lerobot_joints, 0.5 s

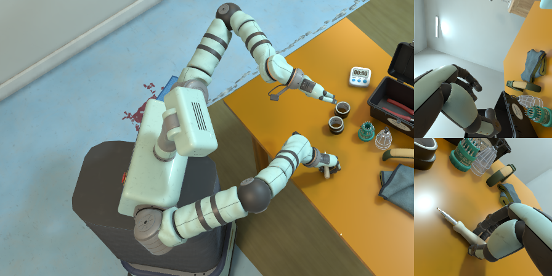R joints 136 12 -118 79 -118 58 -96, 595 126 754, 4 -1 -100, 99 13 4, 14, tips 12 22 105, 20 48 106, 5 50 106. L joints 63 98 -22 132 68 -61 55, 578 262 962, 58 14 -80, -74 50 -45, 22, tips 14 -16 91, 14 -63 91, 6 -37 62. Torso joints 80. Camera 590 -672 2479, -21 44 -87, 97 18 -14
{"right_j1.pos": 136.4, "right_j2.pos": 12.4, "right_j3.pos": -117.6, "right_j4.pos": 78.7, "right_j5.pos": -118.2, "right_j6.pos": 58.0, "right_j7.pos": -96.0, "right_grip.pos": 17, "right_thumb_x.pos": 11.9, "right_thumb_y.pos": 22.2, "right_thumb_z.pos": 105.0, "right_index_x.pos": 19.9, "right_index_y.pos": 47.8, "right_index_z.pos": 105.9, "right_middle_x.pos": 4.7, "right_middle_y.pos": 49.5, "right_middle_z.pos": 105.8, "left_j1.pos": 62.5, "left_j2.pos": 97.9, "left_j3.pos": -22.1, "left_j4.pos": 131.9, "left_j5.pos": 67.7, "left_j6.pos": -61.1, "left_j7.pos": 54.6, "left_grip.pos": 27, "left_thumb_x.pos": 13.8, "left_thumb_y.pos": -15.6, "left_thumb_z.pos": 90.8, "left_index_x.pos": 13.6, "left_index_y.pos": -63.2, "left_index_z.pos": 91.3, "left_middle_x.pos": 5.7, "left_middle_y.pos": -36.5, "left_middle_z.pos": 61.9, "t1.pos": 80.4}

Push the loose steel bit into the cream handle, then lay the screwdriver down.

{"right_j1.pos": 136.4, "right_j2.pos": 12.4, "right_j3.pos": -117.6, "right_j4.pos": 78.7, "right_j5.pos": -118.2, "right_j6.pos": 58.0, "right_j7.pos": -96.0, "right_grip.pos": 26, "right_thumb_x.pos": 12.7, "right_thumb_y.pos": 21.8, "right_thumb_z.pos": 105.0, "right_index_x.pos": 19.7, "right_index_y.pos": 54.9, "right_index_z.pos": 105.8, "right_middle_x.pos": 4.7, "right_middle_y.pos": 54.4, "right_middle_z.pos": 105.8, "left_j1.pos": 62.5, "left_j2.pos": 97.9, "left_j3.pos": -22.1, "left_j4.pos": 131.9, "left_j5.pos": 67.7, "left_j6.pos": -61.1, "left_j7.pos": 54.6, "left_grip.pos": 27, "left_thumb_x.pos": 14.0, "left_thumb_y.pos": -15.9, "left_thumb_z.pos": 90.8, "left_index_x.pos": 13.5, "left_index_y.pos": -63.5, "left_index_z.pos": 91.0, "left_middle_x.pos": 5.7, "left_middle_y.pos": -36.6, "left_middle_z.pos": 62.0, "t1.pos": 80.4}
